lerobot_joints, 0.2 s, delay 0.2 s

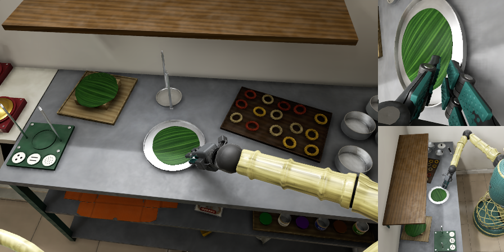R joints 101 57 67 126 -115 -35 122, 690 -103 41, 45 53 -72, -46 -55 -70, 14. Torso joints 516. Base. Camera 106 -189 958, 61 10 -78, 12 -99 -4
{"j1.pos": 101.2, "j2.pos": 57.3, "j3.pos": 66.9, "j4.pos": 125.9, "j5.pos": -115.4, "j6.pos": -34.7, "j7.pos": 121.5, "grip.pos": 12, "t1.pos": 515.7, "forward.pos": 0.0, "left.pos": 0.0, "turn_left.pos": 0.0}

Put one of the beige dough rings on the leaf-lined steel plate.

{"j1.pos": 106.0, "j2.pos": 58.4, "j3.pos": 66.0, "j4.pos": 121.4, "j5.pos": -99.6, "j6.pos": -39.3, "j7.pos": 108.0, "grip.pos": 12, "t1.pos": 516.7, "forward.pos": 0.0, "left.pos": 0.0, "turn_left.pos": 0.0}
